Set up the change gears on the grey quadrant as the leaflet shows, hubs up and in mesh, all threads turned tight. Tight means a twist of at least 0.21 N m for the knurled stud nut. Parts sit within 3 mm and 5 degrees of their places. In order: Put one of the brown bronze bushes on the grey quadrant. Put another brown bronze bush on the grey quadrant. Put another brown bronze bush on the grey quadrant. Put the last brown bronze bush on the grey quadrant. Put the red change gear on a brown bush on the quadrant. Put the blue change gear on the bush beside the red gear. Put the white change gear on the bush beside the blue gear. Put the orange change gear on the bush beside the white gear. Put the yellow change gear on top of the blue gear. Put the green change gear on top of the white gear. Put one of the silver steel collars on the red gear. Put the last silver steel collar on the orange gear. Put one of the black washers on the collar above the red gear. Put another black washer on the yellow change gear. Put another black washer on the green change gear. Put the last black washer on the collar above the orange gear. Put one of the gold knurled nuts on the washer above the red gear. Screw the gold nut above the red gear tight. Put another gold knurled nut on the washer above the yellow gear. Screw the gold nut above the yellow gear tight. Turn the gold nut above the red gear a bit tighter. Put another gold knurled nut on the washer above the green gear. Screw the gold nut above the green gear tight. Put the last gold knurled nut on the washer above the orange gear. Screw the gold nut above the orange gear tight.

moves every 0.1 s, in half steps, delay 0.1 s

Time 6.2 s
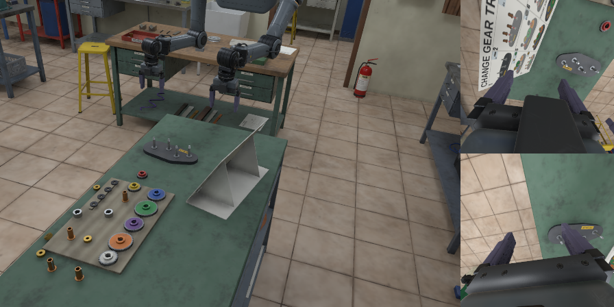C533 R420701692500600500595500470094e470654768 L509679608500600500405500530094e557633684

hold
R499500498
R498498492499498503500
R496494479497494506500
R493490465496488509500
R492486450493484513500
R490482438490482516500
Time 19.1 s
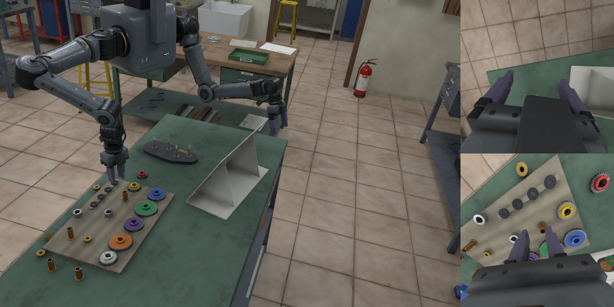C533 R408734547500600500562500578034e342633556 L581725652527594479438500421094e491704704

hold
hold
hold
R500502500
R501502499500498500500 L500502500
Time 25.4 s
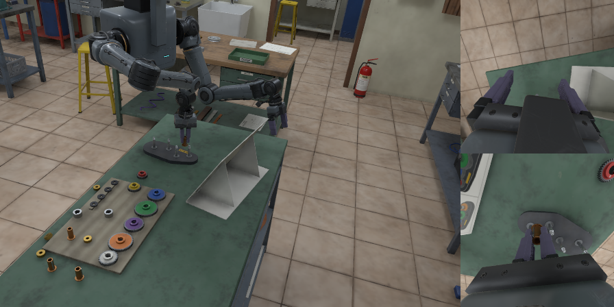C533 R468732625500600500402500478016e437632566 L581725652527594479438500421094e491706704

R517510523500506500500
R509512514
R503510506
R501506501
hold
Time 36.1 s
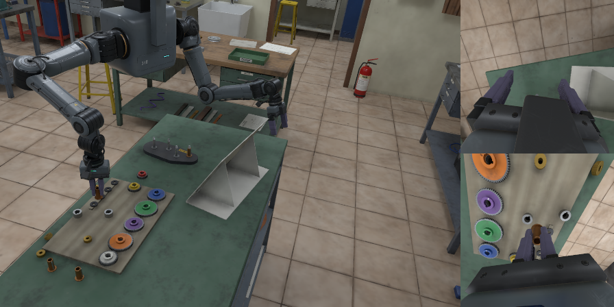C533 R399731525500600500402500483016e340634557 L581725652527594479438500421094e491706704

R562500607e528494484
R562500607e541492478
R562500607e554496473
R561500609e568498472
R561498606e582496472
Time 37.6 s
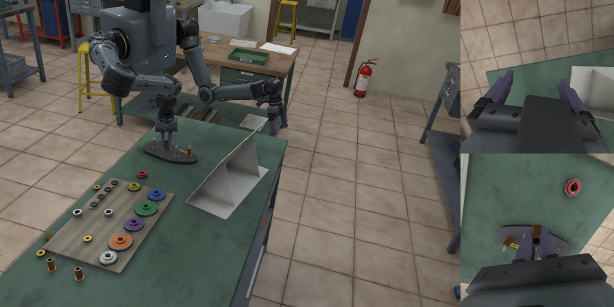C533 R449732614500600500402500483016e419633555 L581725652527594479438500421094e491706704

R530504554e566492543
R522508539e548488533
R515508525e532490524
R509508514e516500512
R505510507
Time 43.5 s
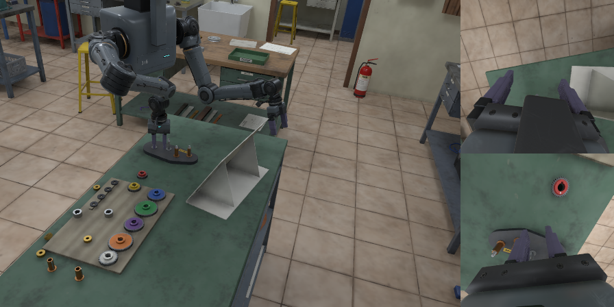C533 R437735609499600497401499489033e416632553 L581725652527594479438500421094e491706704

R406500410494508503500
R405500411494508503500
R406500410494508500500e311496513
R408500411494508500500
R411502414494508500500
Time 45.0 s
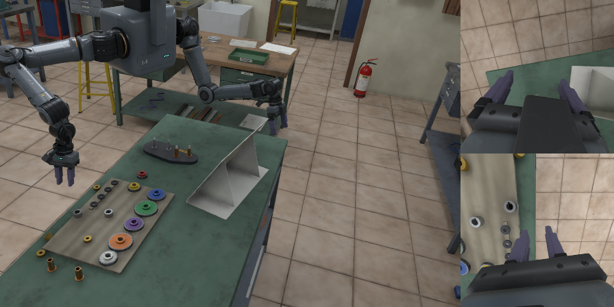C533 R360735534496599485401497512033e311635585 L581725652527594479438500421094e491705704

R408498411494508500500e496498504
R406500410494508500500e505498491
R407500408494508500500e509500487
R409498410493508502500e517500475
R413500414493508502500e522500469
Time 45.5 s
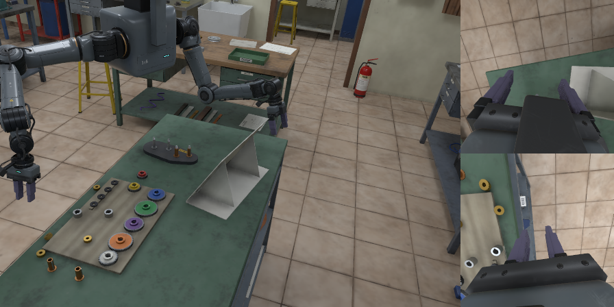C533 R334734509495598480402499520033e311635585 L581725652527594479438500421094e491705704

R418500418494508500500e529500465
R430498431496506499500
R446498446496504502500
R461500460496504502500
R473500470
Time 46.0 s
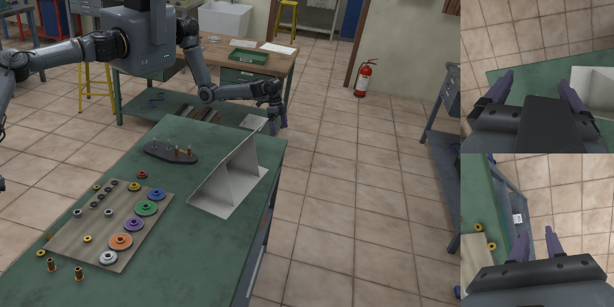C533 R314734490493597477403500526033e319635575 L581725652527594479438500421094e491705704

R481500480
R488500486
R493502493
hold
hold
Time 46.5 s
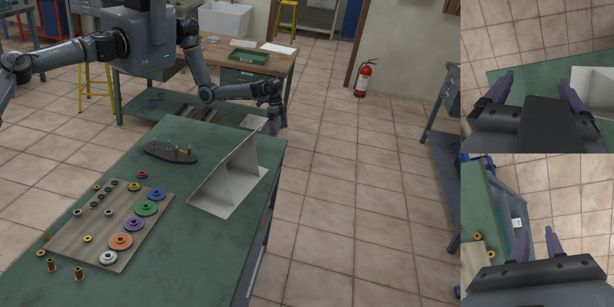C533 R310734486493597476404500526033e323635570 L581725652527594479438500421094e491705704

hold
R500500500499502499500 B504501503
B515504509
R504500498500500500500 B528507518
B540510526
R508500497 B550513531
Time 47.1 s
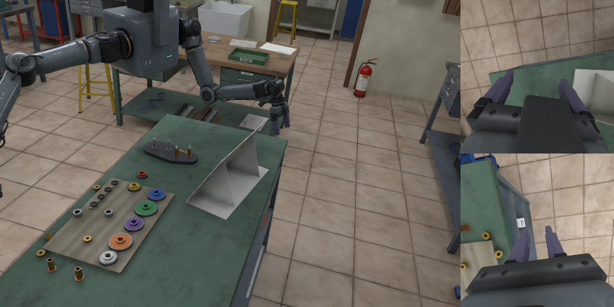C533 R321734481494597475403500524033e332635566 L587726655527594480441500420094e497705704

B555514534
B556515536
B553514534
B547512530
B537510524
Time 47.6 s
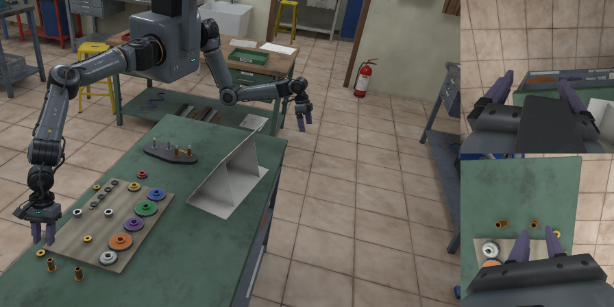C533 R378734459497597475401500512033e377635545 L619725666530594483452500413094e522705704

B525507516
B511503507
hold
hold
hold
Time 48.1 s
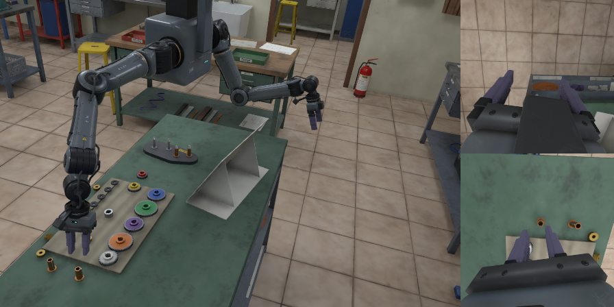C533 R401734453498597475400500506033e395635538 L630725672531594485456500410094e532705704

hold
hold
hold
R500500500500514497500
R500500500500530493500
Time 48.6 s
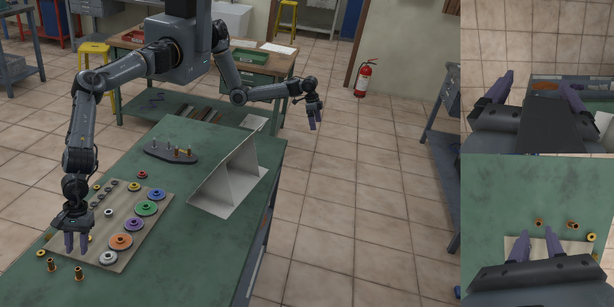C533 R400734453498597475400500506033e395635539 L630725672531594485456500410094e532705705

R500502500499548488500
R500502503499562488500
R503502500499570486500
R503502500498572484500
R501500502498574484500
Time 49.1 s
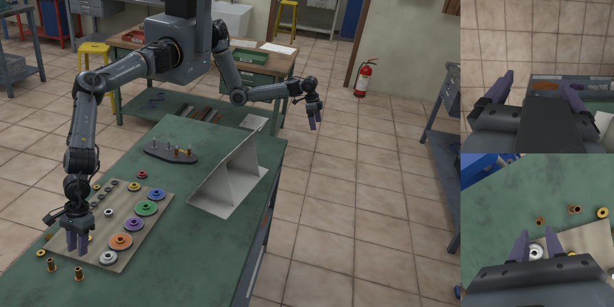C533 R400734454496597475415510552033e396636538 L630725672531594485456500410094e532705705

R501500502498574484500
R502502499497574485500
R500502500497574485500
R501502502495574484500e504492495
R501502502494574485500
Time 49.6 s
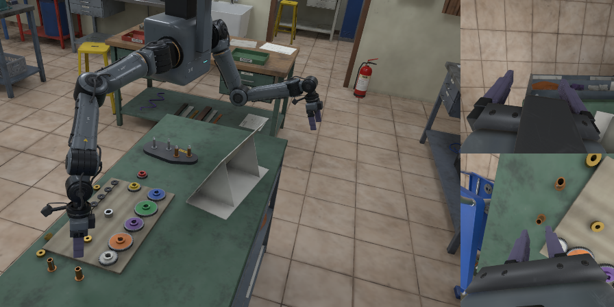C533 R401735454494597476472521594033e397637538 L630725672531594485456500410094e532705705

R503502500495574486500
R504500499495574484500
R502500499494574485500
R498502501495574486500
R501502502494574485500
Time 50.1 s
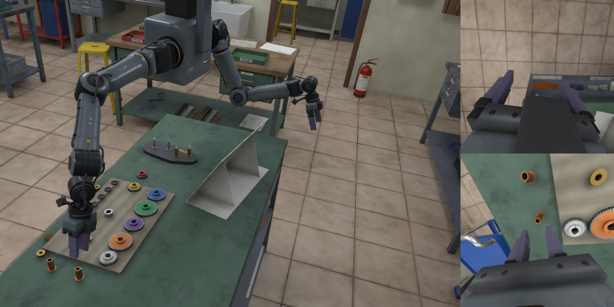C533 R401735454491597477544525586033e398636537 L630725672531594485456500410094e532705705

R503502500492576486500e506494495
R501502502492574486500
R501502502492574486500
R502502499492574486500
R502504499492574486500
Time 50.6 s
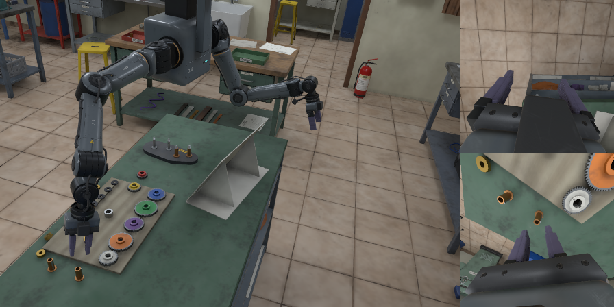C533 R401736454488597478592519534033e400636536 L630725672531594485456500410094e532705704

R500504500491574484500
R500504500489574485500
R500504500491574487500
R502510499491570487500
R496534491491550491500
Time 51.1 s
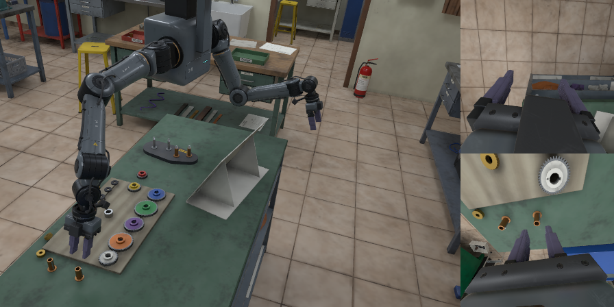C533 R401737454486597479593506463033e402636534 L630725672531594485456500410094e532705704

R491560487495528496500
R491562487499512498500e559526479
R492554489e543542491
R491546491e529548499
R493540493e523548501
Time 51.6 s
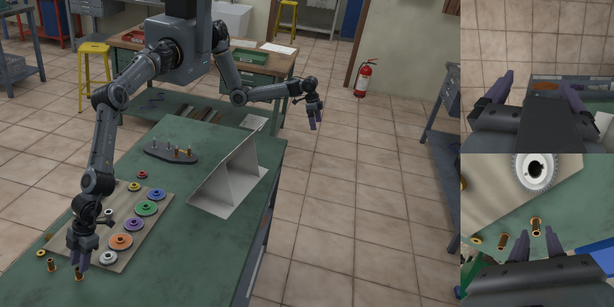C533 R400749451484596479580501440033e415641530 L630725672531594485456500410094e532706704

R493534497500500500466e515542504
R496516501
hold
hold
hold
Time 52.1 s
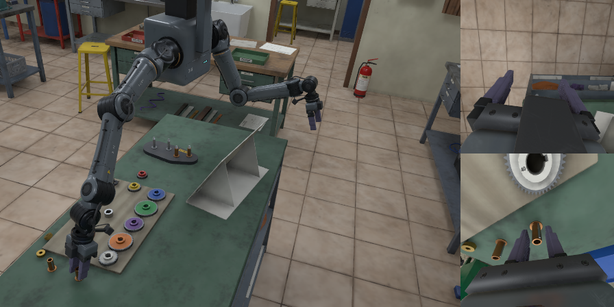C533 R399756450484596479580500440033e418649530 L630725672531594485456500410094e532705704

hold
hold
hold
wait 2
R500480500
R500456500
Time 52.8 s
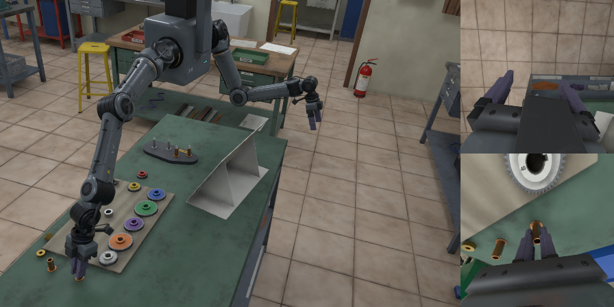C533 R399755450484597479580500440016e418648530 L630725672531594485456500410094e532705704

R498430497
R499418498
R498424501
R500436500
R500456500
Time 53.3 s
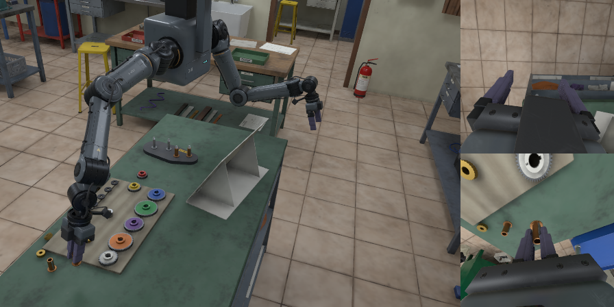C533 R399736450484596479580500440016e408636532 L630725672531594485456500410094e532705704

R500472500
hold
hold
R500500500
hold
hold
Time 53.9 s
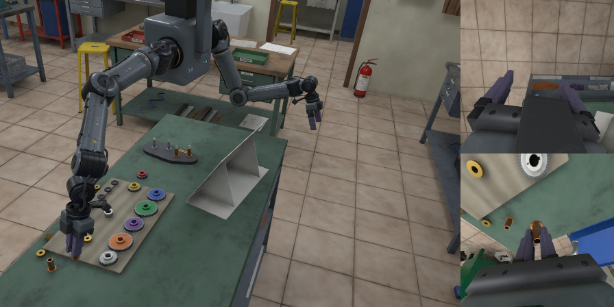C533 R399731450484596479580500440016e406634533 L630725672531594485456500410094e532705704

hold
B497501498
B490505491
B480511482
B470518472
B462523464
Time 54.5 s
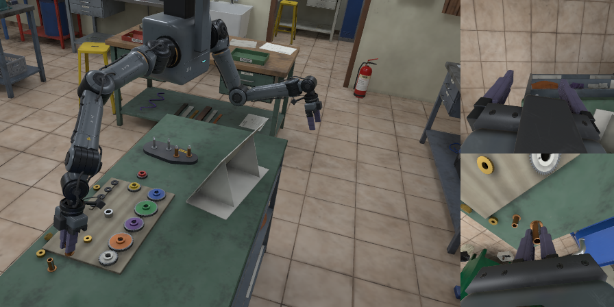C533 R390731455484596479579500438016e399634538 L628725671530594484454500411094e530705706

B455527458
B450530454
B447532450
B446533448
R501500501 B446533449
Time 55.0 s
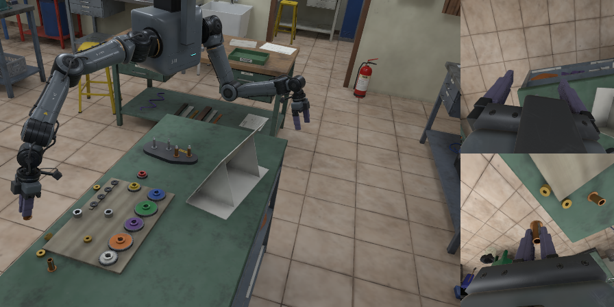C533 R340731495480596482567500426016e363634575 L610725669527594480440500420094e520705720

B449532451
B453529455
B459525461
B467519469
B476514477
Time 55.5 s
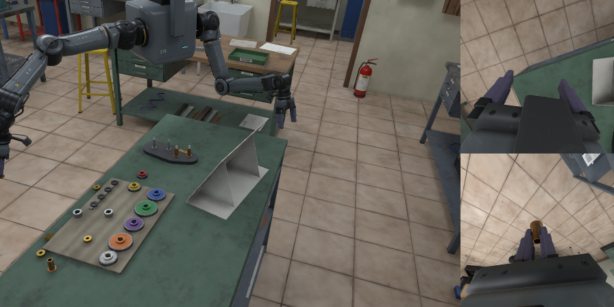C533 R295731548478596486553500415016e332634622 L591726670523594475426500432094e512705736

B485509486
hold
hold
hold
hold
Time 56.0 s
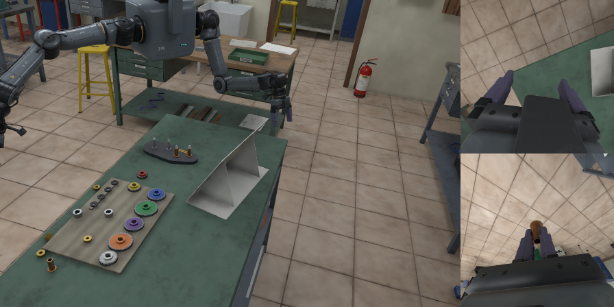C533 R285731562477596487549500413016e325634635 L587725670522594474423500436094e510705740

hold
hold
hold
R522500510504488500500
R546500524509472501500
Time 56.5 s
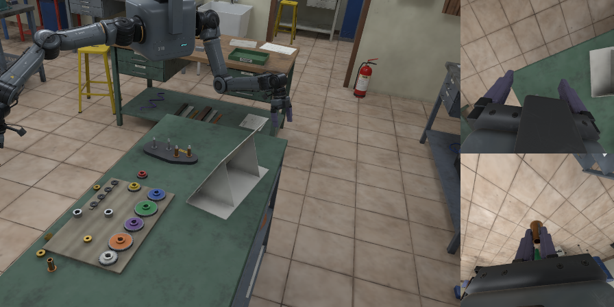C533 R285731562477596487549500413016e325634635 L587725670522594474423500436094e510705740

R571500536514456499500
R593500547517444498500
R606500552520438498500
R612502558520432498500
R615502557519430495500
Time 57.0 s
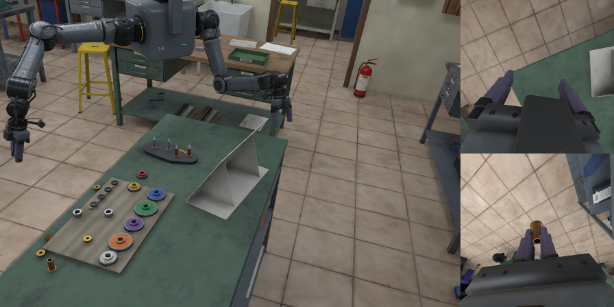C533 R306731573482598491581510443016e318628644 L587725670522594474423500436094e510705740

R615500557519430495500
R613500556517430494500e497498505
R615502557516430493500e500504500
R615502557516430493500e505508491
R615502557514430492500
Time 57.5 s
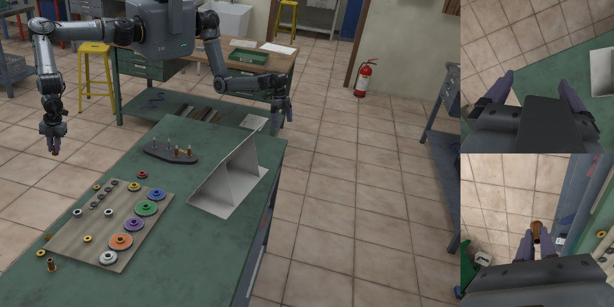C533 R337731589490599497599510508016e316625647 L587725670522594474423500436094e510706740

R615500557512430491500
R614500559512430491500
R614502559510430490500
R613500556510430487500
R613500556510430487500
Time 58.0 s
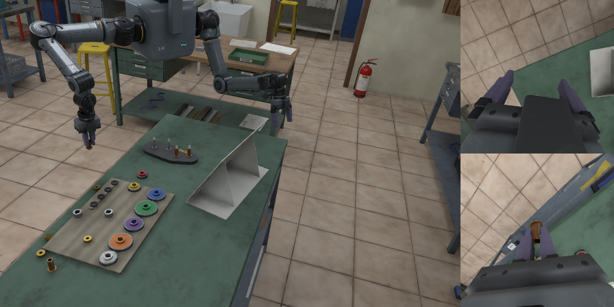C533 R369731605497600504572499569016e320628641 L587725670522594474423500436094e510705740

R615500557507430488500
R615500557504432486500
R613500556505432484500
R611500555505430484500
R613498556503432483500e569530448
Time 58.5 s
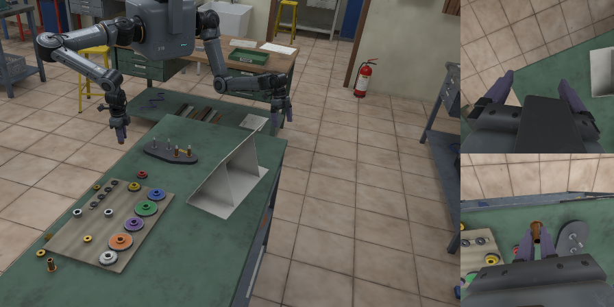C533 R401731621505599511512489599016e331636629 L587725670522594474423500436094e510705740

R613498556501432482500
R611498555499432481500
R604500553499438481500
R593500547498444483500
R574500536499456486500
